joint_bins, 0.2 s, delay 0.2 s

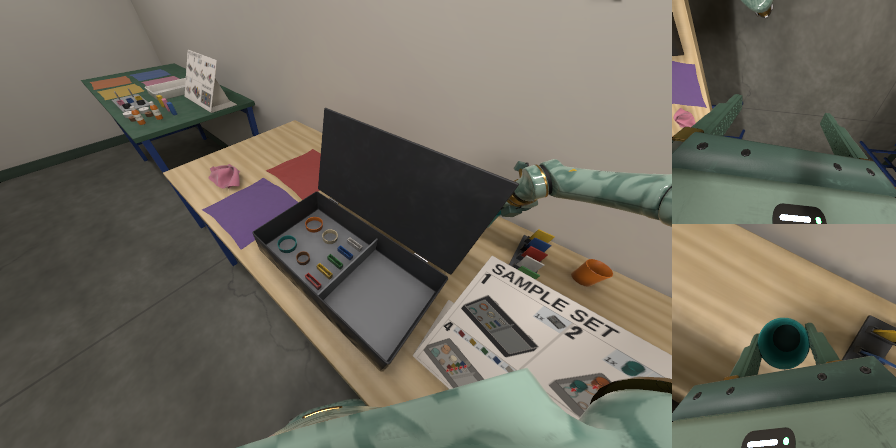R joints 91 70 -115 70 -103 44 10, 522 -590 110, 40 -13 -91, -28 -96 2, 58. L joints 131 11 63 72 -8 156 42, 279 578 570, 0 0 -100, -47 88 0, 110. Torso joints 374. Base. Head -12 48. Camera 131 -16 609, 65 -14 -74, -21 -98 0

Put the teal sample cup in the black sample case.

149 139 134 144 114 158 119 120 128 128 128 128 128 128 128 255 128 128 128 128 128 128
